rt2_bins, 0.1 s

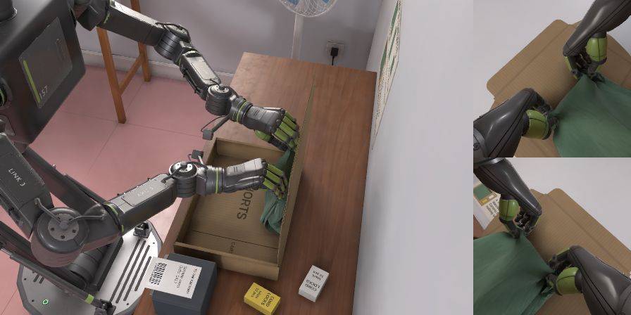R 649 -45 151, 74 10 -66, 59 37 72, 0, tips 19 48 122, 31 58 126, 4 56 125, -13 50 121, -27 52 109. L 652 89 152, 75 -8 -66, -59 38 -72, 0, tips 20 -46 122, 16 -61 126, 4 -56 124, -13 -51 122, -28 -54 109. Base. Camera 739 -769 1041, -17 66 -73, 97 25 0

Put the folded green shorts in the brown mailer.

0 128 128 123 128 128 128 255 128 128 128 128 128 128 128 128 128 128 128 128 128 128 128 128 128 123 128 128 128 255 128 128 128 128 128 128 128 128 128 128 128 128 128 128 128 128 128 128
